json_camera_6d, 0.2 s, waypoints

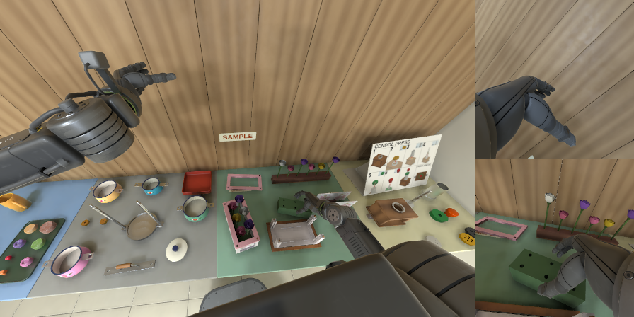R 272 206 723, -49 51 71, 19 -73 65, 63, tips 12 1 104, 20 77 105, 6 77 105, -8 34 55, -18 32 50. L -181 -191 351, 55 -60 58, 84 41 -37, 81, tips 13 10 103, 18 -89 104, 3 -90 105, -11 -90 102, -24 -88 86. Base. Camera 755, 0 -67 -74
{"right": {"position": [0.272, 0.206, 0.723], "rotation": [-0.850, -0.458, -0.260, 0.193, -0.731, 0.655], "gripper": 0.063, "thumb": [0.012, 0.001, 0.104], "index": [0.020, 0.077, 0.105], "middle": [0.006, 0.077, 0.105], "ring": [-0.008, 0.034, 0.055], "little": [-0.018, 0.032, 0.050]}, "left": {"position": [-0.181, -0.191, 0.351], "rotation": [0.015, -0.692, -0.722, 0.835, 0.405, -0.371], "gripper": 0.081, "thumb": [0.013, 0.010, 0.103], "index": [0.018, -0.089, 0.104], "middle": [0.003, -0.090, 0.105], "ring": [-0.011, -0.090, 0.102], "little": [-0.024, -0.088, 0.086]}, "base": [0.000, 0.000, 0.000]}

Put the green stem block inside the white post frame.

{"right": {"position": [0.272, 0.219, 0.737], "rotation": [-0.850, -0.459, -0.260, 0.194, -0.731, 0.654], "gripper": 0.063, "thumb": [0.012, 0.002, 0.104], "index": [0.020, 0.077, 0.105], "middle": [0.005, 0.077, 0.105], "ring": [-0.009, 0.034, 0.056], "little": [-0.017, 0.032, 0.050]}, "left": {"position": [-0.181, -0.191, 0.351], "rotation": [0.014, -0.691, -0.723, 0.835, 0.405, -0.371], "gripper": 0.081, "thumb": [0.013, 0.010, 0.103], "index": [0.018, -0.089, 0.104], "middle": [0.003, -0.090, 0.105], "ring": [-0.011, -0.090, 0.102], "little": [-0.024, -0.088, 0.086]}, "base": [0.000, 0.000, 0.000]}
